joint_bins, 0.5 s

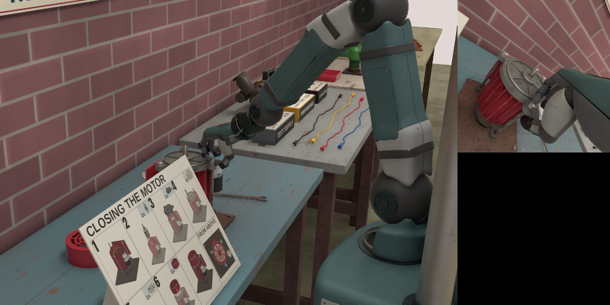R joints 14 9 130 -9 0, 557 -105 182, 22 -6 -97, 95 -22 23, 1, tips 13 35 105, 18 60 108, 6 43 73. Torso joints 569. Base. Camera -237 1032 720, 52 -79 -34, -83 -56 2

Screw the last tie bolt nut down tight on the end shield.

128 128 128 128 128 23 127 124 130 128 132 128 128 128 129 128 128 128 128
